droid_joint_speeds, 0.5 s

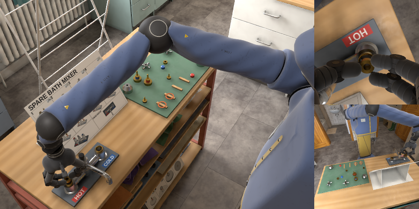R joints 106 -14 -115 68 -68 26 121, 778 315 87, -1 1 -100, 61 79 0, 12, tips 0 -19 159, 15 15 160, -15 15 160. Torso joints 688. Base. Camera 175 694 1192, 33 -58 -74, -88 -48 -1

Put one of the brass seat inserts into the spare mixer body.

[-0.03, 0.00, -0.01, 0.00, 0.01, -0.02, 0.00, 1.00, 0.000, 0.000, 0.000, 0.000, 0.000, 0.000, 0.000, 0.000, 0.000, 0.000, 0.000, 0.000, 0.000]
